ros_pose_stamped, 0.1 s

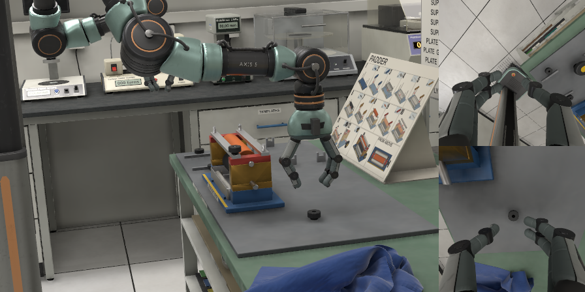R 464 -463 915, 0 0 -100, 99 -17 0, 42, tips 0 -30 145, 12 28 146, -12 29 146. L 380 333 1017, 0 0 -100, 59 -81 0, 32, tips 0 25 146, 12 -24 147, -12 -24 147. Base. Camera -188 -1747 1332, 33 92 -23, 94 -35 -5
right_pose: {position: {x: 0.4635, y: -0.4628, z: 0.9151}, orientation: {x: -0.766, y: -0.643, z: 0.000, w: 0.001}}
right_gripper: {position: 0.0416}
right_thumb: {thumb_x: 0.0000, thumb_y: -0.0301, thumb_z: 0.1455}
right_index: {index_x: 0.0115, index_y: 0.0280, index_z: 0.1461}
right_middle: {middle_x: -0.0115, middle_y: 0.0292, middle_z: 0.1464}
left_pose: {position: {x: 0.3805, y: 0.3330, z: 1.0173}, orientation: {x: -0.951, y: -0.309, z: 0.000, w: 0.000}}
left_gripper: {position: 0.0324}
left_thumb: {thumb_x: 0.0000, thumb_y: 0.0252, thumb_z: 0.1458}
left_index: {index_x: 0.0115, index_y: -0.0245, index_z: 0.1468}
left_middle: {middle_x: -0.0115, middle_y: -0.0241, middle_z: 0.1466}
base: {forward: 0.0000, left: 0.0000, turn_left: 0.000}

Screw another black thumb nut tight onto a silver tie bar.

right_pose: {position: {x: 0.4647, y: -0.4641, z: 0.9110}, orientation: {x: -0.764, y: -0.645, z: -0.001, w: -0.001}}
right_gripper: {position: 0.0414}
right_thumb: {thumb_x: 0.0000, thumb_y: -0.0297, thumb_z: 0.1454}
right_index: {index_x: 0.0115, index_y: 0.0283, index_z: 0.1461}
right_middle: {middle_x: -0.0115, middle_y: 0.0293, middle_z: 0.1463}
left_pose: {position: {x: 0.3803, y: 0.3329, z: 1.0174}, orientation: {x: -0.951, y: -0.308, z: 0.000, w: 0.001}}
left_gripper: {position: 0.0323}
left_thumb: {thumb_x: 0.0000, thumb_y: 0.0252, thumb_z: 0.1459}
left_index: {index_x: 0.0115, index_y: -0.0251, index_z: 0.1468}
left_middle: {middle_x: -0.0115, middle_y: -0.0242, middle_z: 0.1466}
base: {forward: 0.0000, left: 0.0001, turn_left: 0.000}
